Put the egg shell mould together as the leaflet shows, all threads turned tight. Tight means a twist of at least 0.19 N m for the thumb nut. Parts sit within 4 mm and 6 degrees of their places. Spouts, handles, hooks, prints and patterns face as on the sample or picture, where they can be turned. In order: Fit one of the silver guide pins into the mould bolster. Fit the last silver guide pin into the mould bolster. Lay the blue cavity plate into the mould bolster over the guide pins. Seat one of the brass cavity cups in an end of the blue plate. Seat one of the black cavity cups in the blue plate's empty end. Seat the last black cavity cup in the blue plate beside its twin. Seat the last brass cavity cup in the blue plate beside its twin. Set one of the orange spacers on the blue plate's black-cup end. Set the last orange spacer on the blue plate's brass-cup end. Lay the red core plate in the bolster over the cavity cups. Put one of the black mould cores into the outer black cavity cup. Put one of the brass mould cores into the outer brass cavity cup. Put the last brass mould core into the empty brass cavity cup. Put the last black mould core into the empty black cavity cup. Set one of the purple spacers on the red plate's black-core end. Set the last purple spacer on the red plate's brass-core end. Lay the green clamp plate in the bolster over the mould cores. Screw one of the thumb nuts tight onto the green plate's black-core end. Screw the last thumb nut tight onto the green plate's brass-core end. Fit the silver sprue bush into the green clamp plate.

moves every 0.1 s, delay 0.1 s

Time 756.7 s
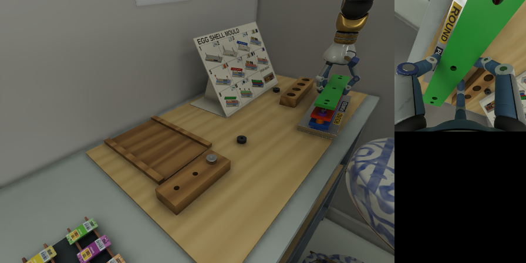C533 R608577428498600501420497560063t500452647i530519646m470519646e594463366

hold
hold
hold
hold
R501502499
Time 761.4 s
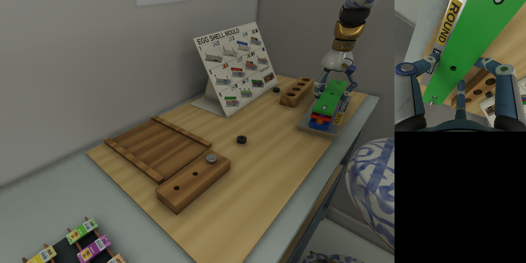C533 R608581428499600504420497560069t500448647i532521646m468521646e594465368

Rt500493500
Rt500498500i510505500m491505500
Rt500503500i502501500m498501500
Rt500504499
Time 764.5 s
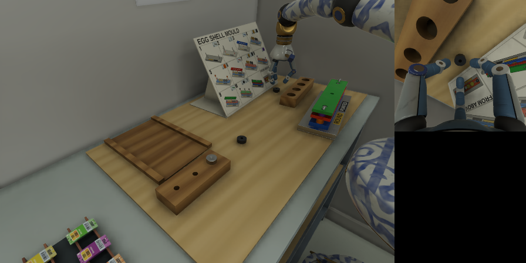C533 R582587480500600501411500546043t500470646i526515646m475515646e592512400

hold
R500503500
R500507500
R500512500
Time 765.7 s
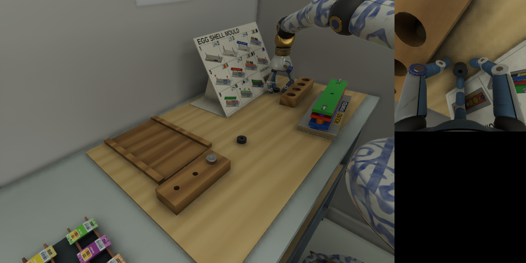C533 R582597480500600501411500546043t500470646i526515647m475515646e592517401

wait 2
Rt500504500i496497500m503498500
hold
Rt500504500i496497500m503498500
Rt500504500i495498500m504498500
Rt500504500i495498500
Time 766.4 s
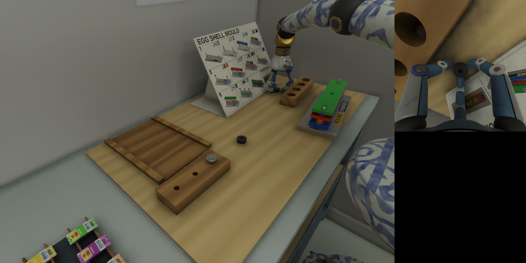C533 R582597480500600501411500546035t500475646i522512647m477513646e592517401

Rt500504500i495498500m504498500
Rt500504501i495497500m504498501
Rt500499500i500500499
Rt500501499i497498498m501499499
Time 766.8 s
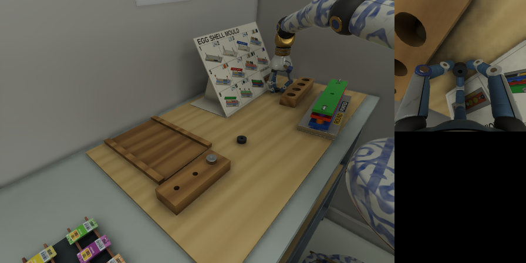C533 R582597480500600501411500546027t500478647i518511647m481511647e592517401

Rt500505498i493496497m505497497
Rt500507497i491495496m507496496
hold
R500497500
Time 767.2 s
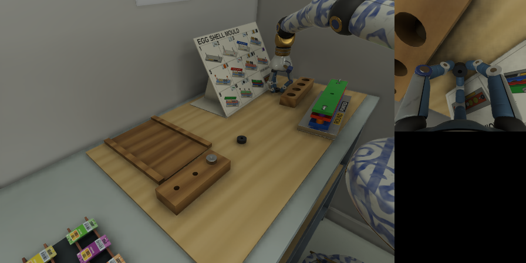C533 R582597480500600501411500546025t500479646i517510646m482510646e592517401

R500493500500499500500
R501487499500497500500
R503481498500493500500
R508475496500489500500e498479493
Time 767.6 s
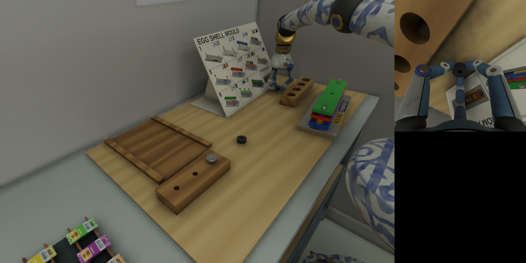C533 R582594480500600501410500544025t500479646i517510646m482510646e592515400

R516472491500486500500
R523473487500484500500t500507498i491494496m509495496
R529478484500483500500t500508497i490493495m510495495
R532483483499483499500i489493495m510494495
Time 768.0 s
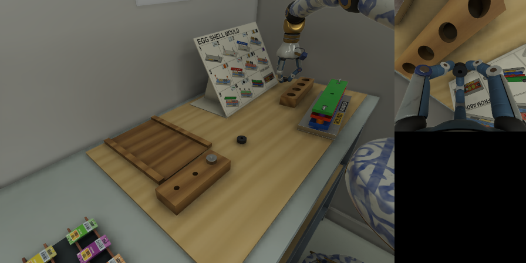C533 R589583476499600501403499524025t500479646i517510646m482510646e592502397

R532487482499483499500
R534489482500483499500
R534489482500483500500
R534489482499483500500
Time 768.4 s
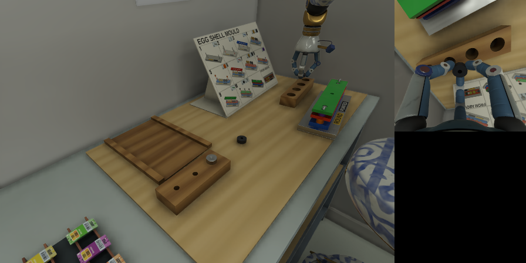C533 R604577468500600501400500498025t500479646i517510646m482510646e597488391

R535489482499484499500
R534489482500484499500e514482489
R533489482500483500500e514483489
R530491483499485500500
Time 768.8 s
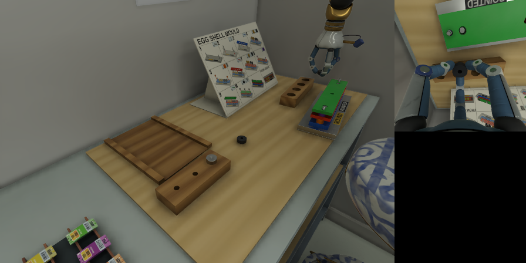C533 R621572459500600501405500469025t500479646i517510646m482510646e606476385

R525492487499488499500
R518494490500491499500
R512496493500494500500
R507498497499488500500
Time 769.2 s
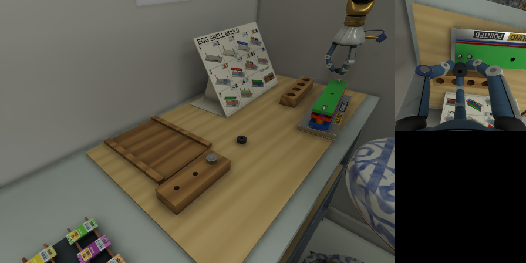C533 R630569454500600501411501454025t500479646i517510646m482510646e610473382

R502499499499475500500
R500499500500465500500
R500499500500462500500
R500500500500471500500
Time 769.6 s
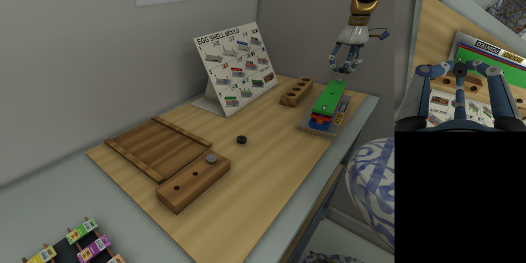C533 R632568453500600500438500422025t500479646i517510646m482510646e615471381

R499500500501487500500e508498498
hold
R500499500500500500500
R500500500
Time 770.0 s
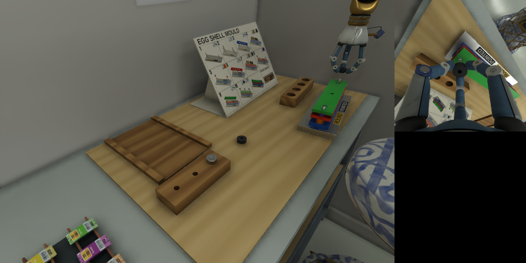C533 R632569453500600501454501411025t500479646i517510646m482510646e617471380

hold
hold
hold
R500503500500500499500
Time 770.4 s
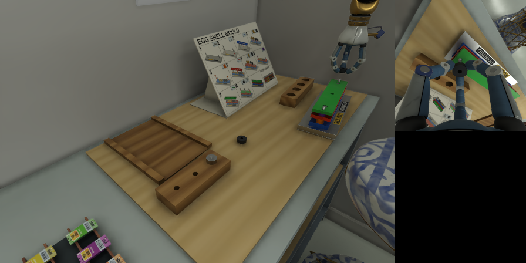C533 R632569453500600501454501411025t500479646i517510646m482510646e617471381

R501508500
R501512500500500499500
R500514500
R500511500
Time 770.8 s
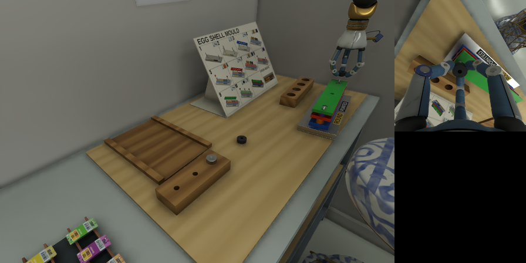C533 R632573453502600500454501411025t500479646i517510646m482510646e617472382

R500507500
R500504500e503500500
Rt500506497i493496497m506496497e503499500
Rt500506498
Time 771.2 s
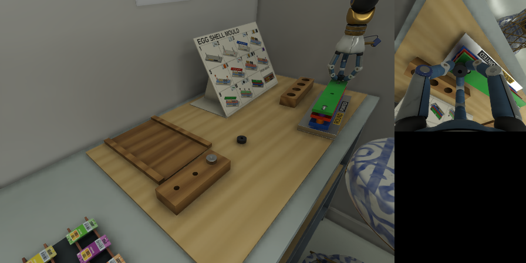C533 R632576453502600501454501411025t500479646i517510646m482510646e617473383

hold
Rm507496497
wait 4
R500500500
R499500500500500501500
R499501500500504502500
R499501500500522501500
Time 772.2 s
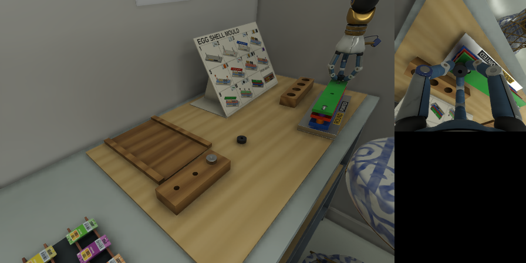C533 R632576453501600501453501412025t500479646i517510647m482510646e618473383

R500500500500542500500
R499501500500550500500t500507497i491495496m508494496
R500501500500552500500t500508497i489495496m509494496
R500500500500552500500t500509496i489495495
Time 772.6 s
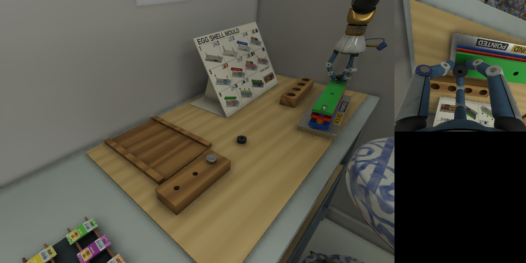C533 R632576453500600501410501456025t500479646i518510646m482511646e614474384

R500500500500551500500
R500501500500552501500i489494495m509493495
R500501500500552501500e484507503
R500500500500551500500
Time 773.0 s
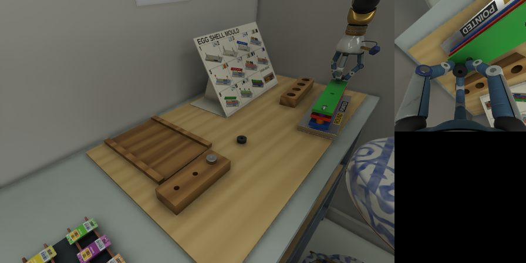C533 R632576453500600501406499534024t500480646i517510646m482511646e609475384

R500500500499551500500
R500500500499552500500
R500500500500552500500
R500500500500552500500
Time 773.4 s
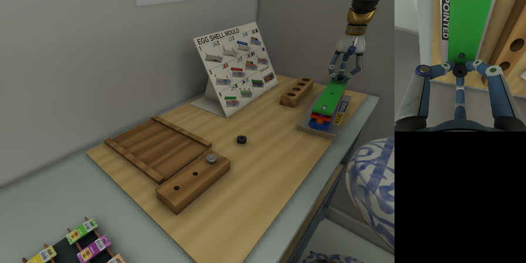C533 R631576453500600500458500591024t500480646i517510646m482510646e603478385

R500500500500552500500
R500500500500552500500e484509502
R500500500500552500500
R500500500500551500500
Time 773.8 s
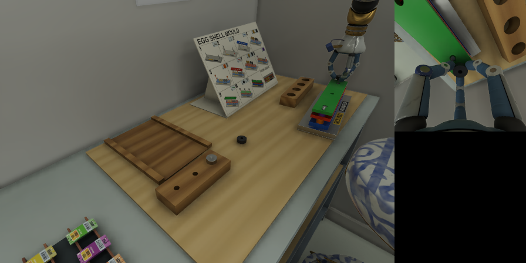C533 R631576453499600501536500593024t500480646i517510646m482510646e597482386

R500500499500552500500
R500500499500552500500
R500500500499552500500e487513503
R500500499499552500500
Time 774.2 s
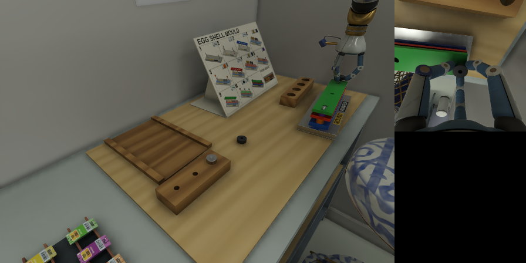C533 R631576453499600501592500540024t500480646i517510647m482510646e592485387

R500500499500552500500
R500500499500552500500
R500500500500552500500e489513503
R500500500500552500500
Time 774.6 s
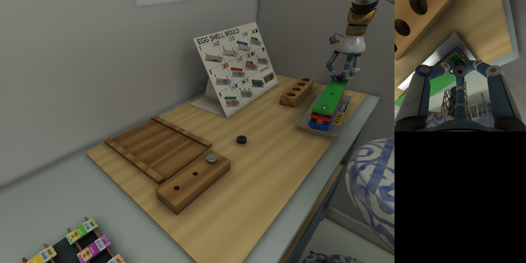C533 R631576453499600500592501462024t500480646i517510647m482510646e587490389

R500500499500552500500
R500500500499551500500
R500500500499551500500e492514503
R500500500500552500500
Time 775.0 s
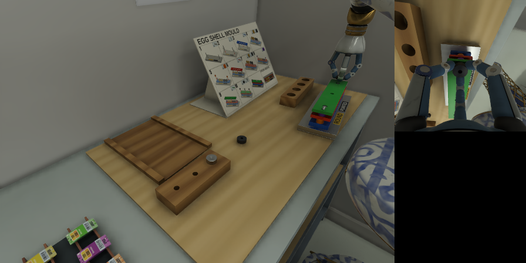C533 R631576453500600500528500404024t500480646i517510647m482510646e582497390

R500500500500552500500
R500500500500552500500e494511502
R500500500500548500500
R500500500500529500500
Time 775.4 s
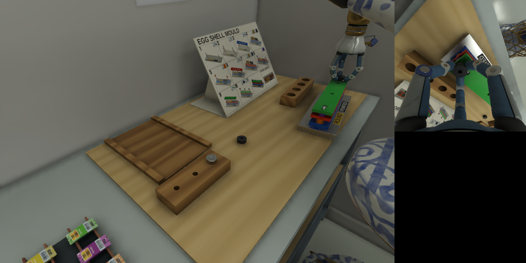C533 R631576453500600500460500408024t500480646i517510647m482510646e580501391

R500500500500510500500
Rt500507497i490496496m507495497
Rt500505498i492497497m506496498
Rt500504499i494497498m504497499
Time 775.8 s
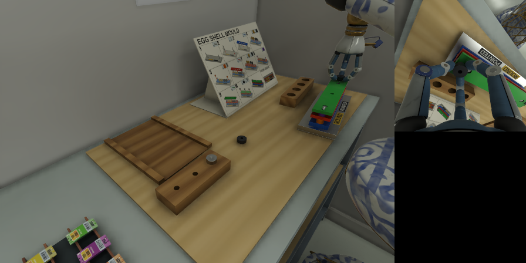C533 R631576453500600500445500416025t500479646i517510647m482511646e579502391

Rt500501499i498499499m502499499
Rt500499500i501500500m500500499
Ri501500500m499500500
Rt500498500i501501500m499501500
Rt500498500i502501500m498501500
Rt500497500i503501500m497501500
Rt500498500i502501500m498501500
Ri503502500
Rt500499500m499501500
R500500500500497500500
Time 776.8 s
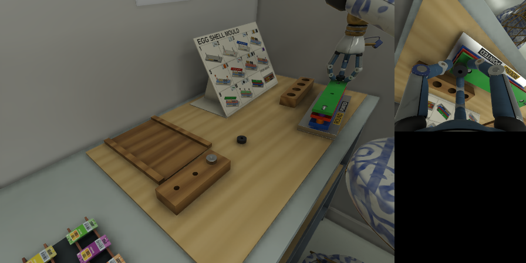C533 R631576453500600500445500416034t500475646i522512647m478512646e579502391

R500500500500478500500
R500500500500458500500t500499500e504493499
R500499500500449500500
R500499500500447500500e505490498
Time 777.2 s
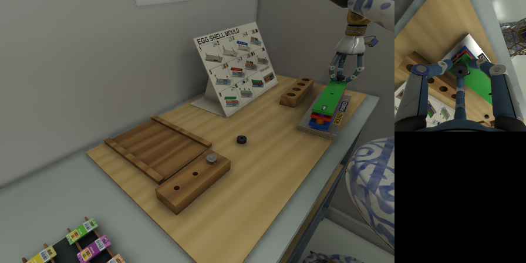C533 R631577453500600500475500403036t500474646i523514647m478513646e580500391

R500500499500448500500
R500500500500448500500
R500499500500447500500e507489498
R500499500500448500500
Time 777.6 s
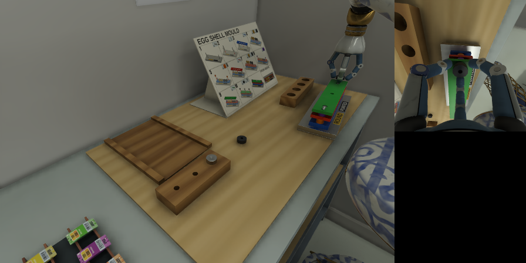C533 R631577453500600500553500415037t500474646i523514647m478513646e583495390

R500500500501448500500
R500500500500448500500e508489497
R500499499500447500500
R500500500500447500500
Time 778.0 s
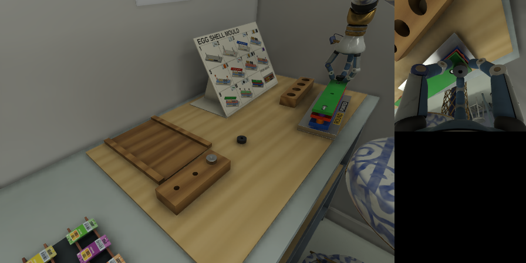C533 R631576453500600500600500490037t500474646i523514647m478513646e588489388

R500500500500448500500e510491498
R500499500500448500500
R500499500500448500500
R500499500500448500500
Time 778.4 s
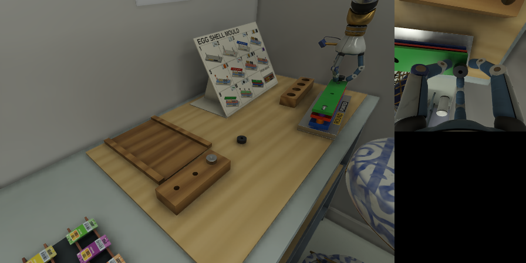C533 R631576453500600501582500557037t500474646i523514647m478513646e591485387

R500500500500447500500e511492498
R500500500500447500500
R500500500500448500500
R500499499500448500500
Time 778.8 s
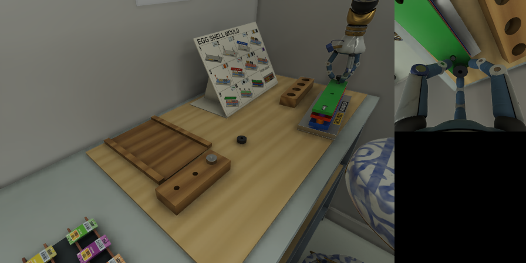C533 R631576453500600501505499600037t500474646i523514647m478513646e599480386

R500499500500447500500
R500500500500448500500e511495499
R500500500500448500500
R500500500500447500500
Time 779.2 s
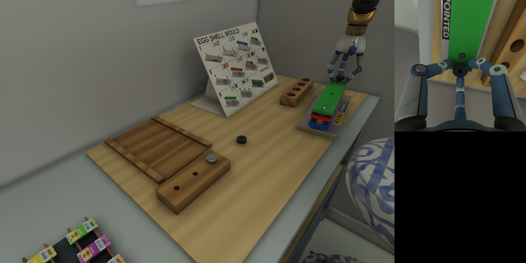C533 R632576453500600501432499573037t500474646i523514647m478513646e604477385

R500499500500447500500
R500500500500448500500
R499500500500448500500
R500499500500448500500
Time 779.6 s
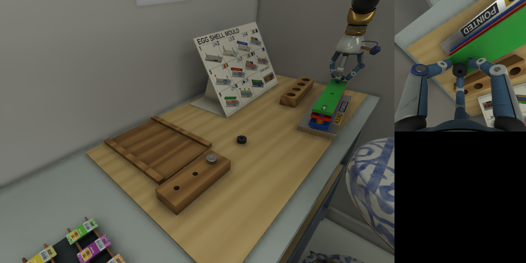C533 R631576453500600500401500510037t500474646i523514647m478513646e610475384

R500499500500448500500e510497498
R500500500501448500500
R500500500501448500500
R500499499500452500500e519498498
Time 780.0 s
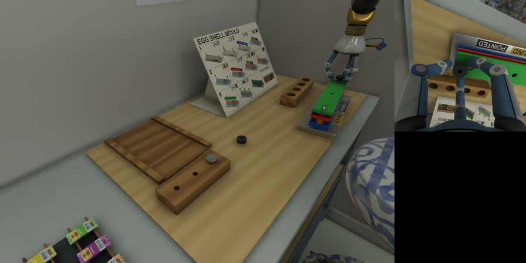C533 R631576453500600501431501428037t500474646i523514647m478513646e617474383

R500500499500470500500
R500500500e510499499
Re508500500
hold
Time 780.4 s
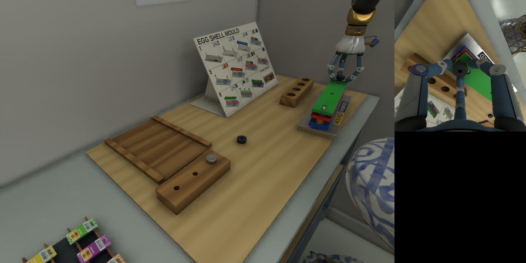C533 R631576453500600501461501408037t500474646i523514647m478513646e622473383

R500500500500500500500
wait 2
Rt500504500i495497499m503498500
hold
Rt500504501i495497500m503498501
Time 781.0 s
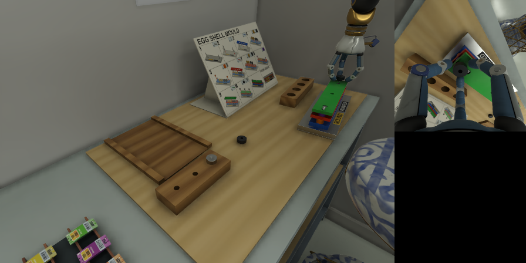C533 R632576453500600501461501408033t500476646i521512647m479512646e622473383

Rt500504500i496498500m503498500
Rt500502500i501500500m504498500
Rt500499500m505497500
Rt500504499i495497498m503498499
Rt500508497i490494496m506496496
Rt500507498i491495497m505497497
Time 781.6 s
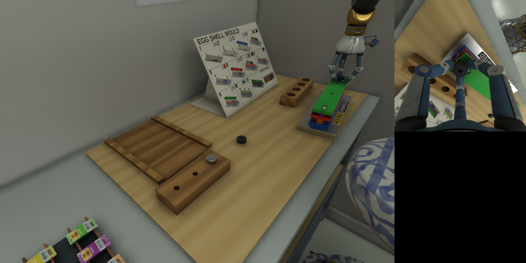C533 R631576453500600501461501408027t500478647i519511647m482510647e622473383

Rt500507497i492495497m506497497
R500499500500512500500m507496497
R500499500500534500500
R500500500500548500500
R500500500500551500500t500507497i490495496m507494496
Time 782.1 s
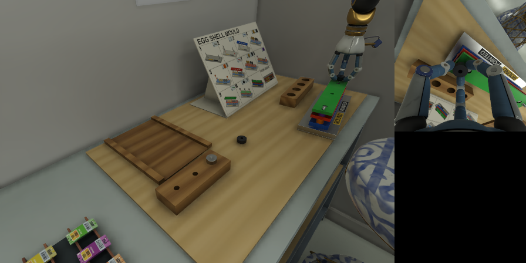C533 R632576453500600501440501420026t500479646i519510647m483511646e621473383

R500499500500552500500t500508497i489495495m508494496
R500499500500553500500t500509496i488494494m509493495
R500500500500553500500
R500499500500552500500
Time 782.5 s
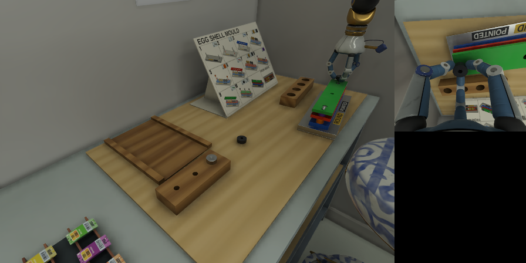C533 R632576453500600501400500498025t500479646i518510646m483511646e614474384

R500499500500552500500i488495495
R500499500500553500500
R500499500500552500500e484505503
R500499500500552501500
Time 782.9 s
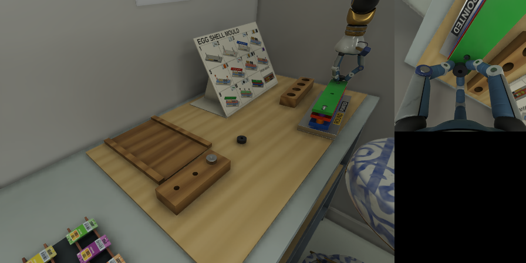C533 R632576453500600501423500563025t500479646i518510646m483511646e609475384

R500499500500552500500
R500499500500552500500
R500499500500552500500
R500500500500552500500
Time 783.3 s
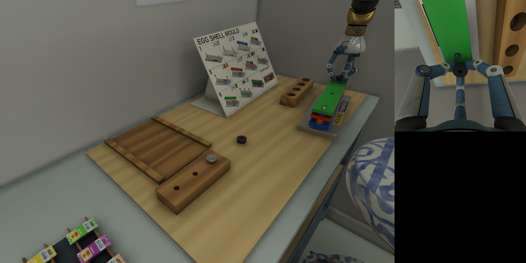C533 R632576453500600500502500600025t500479646i518510646m482511646e602479386

R500499500500552500500e484509502
R500499499500553500500
R500499500500553500500
R500499500500552500500
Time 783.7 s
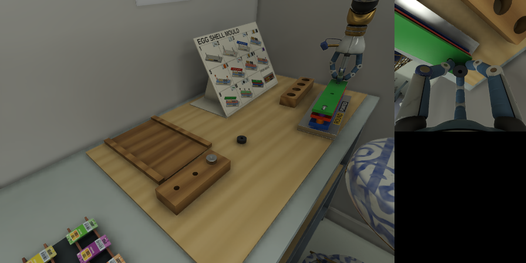C533 R631576453500600500574500567025t500480646i518510646m482511646e595482387

R500499500500552500500
R500499500500552500500
R500499500500552500500t500508497m510492495e486512503
R500499499500553500500
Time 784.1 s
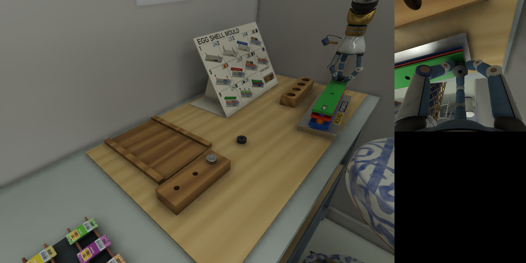C533 R631576453500600500600500494025t500479646i517510646m482511646e590487388

R500499500500553500500
R500499500500552500500
R500499500500552500500
R500499500500552500500e490513503
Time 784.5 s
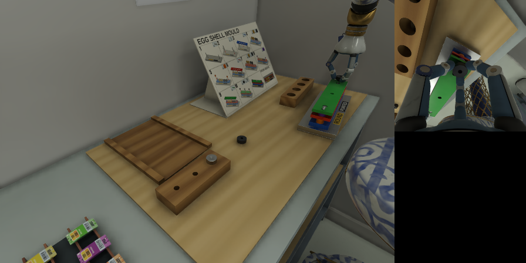C533 R632576453500600500572501430025t500479646i517510646m482510646e587490389

R500499500500553500500
R500499500500553500500
R500499500500552500500
R500499500499552500500e493514503
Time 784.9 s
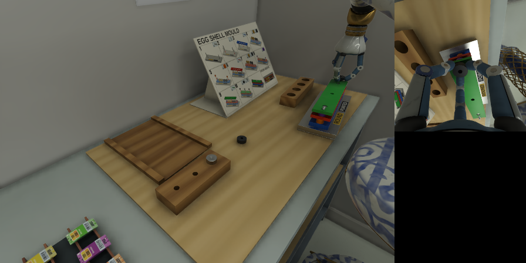C533 R631577453500600501499501400025t500480646i517511646m482510646e583495390

R500499500499541500500
R500499500500519500500
hold
R500499500500500500500
